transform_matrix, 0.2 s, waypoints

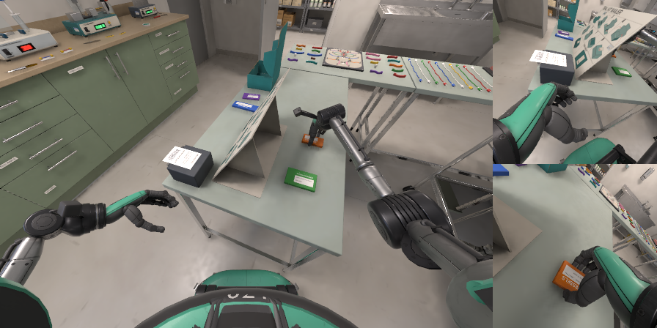R 674 -288 797, 0 0 -100, 93 -36 0, 50, tips 15 13 124, 21 78 125, 4 78 125, -13 78 121, -28 87 109. L 304 225 846, -18 -74 -64, -98 16 9, 63, tips 15 -8 124, 21 -86 125, 4 -86 125, -12 -86 122, -28 -89 109. Base. Head 0 45. Camera 129 1 1300, 62 0 -78, 0 -100 0
right matrix: 0.359 0.933 -0.001 0.674 0.933 -0.359 0.003 -0.288 0.003 -0.002 -1.000 0.797; gripper: 0.050; thumb: 0.015 0.013 0.124; index: 0.021 0.078 0.125; middle: 0.004 0.078 0.125; ring: -0.013 0.078 0.121; little: -0.028 0.087 0.109
left matrix: -0.039 -0.983 -0.177 0.304 -0.649 0.160 -0.744 0.225 0.760 0.086 -0.644 0.846; gripper: 0.063; thumb: 0.015 -0.008 0.124; index: 0.021 -0.086 0.125; middle: 0.004 -0.086 0.125; ring: -0.012 -0.086 0.122; little: -0.028 -0.089 0.109
base: 0.000 0.000 0.000
head: 0.001 0.787

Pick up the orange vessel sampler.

right matrix: 0.359 0.933 0.001 0.676 0.933 -0.359 0.003 -0.288 0.003 0.000 -1.000 0.824; gripper: 0.035; thumb: 0.016 0.034 0.120; index: 0.021 0.067 0.123; middle: 0.004 0.073 0.124; ring: -0.013 0.075 0.121
left matrix: -0.040 -0.983 -0.177 0.303 -0.649 0.160 -0.744 0.176 0.760 0.085 -0.644 0.848; gripper: 0.091; thumb: 0.015 0.009 0.124; index: 0.021 -0.103 0.125; middle: 0.004 -0.103 0.125; ring: -0.012 -0.102 0.122; little: -0.028 -0.100 0.105
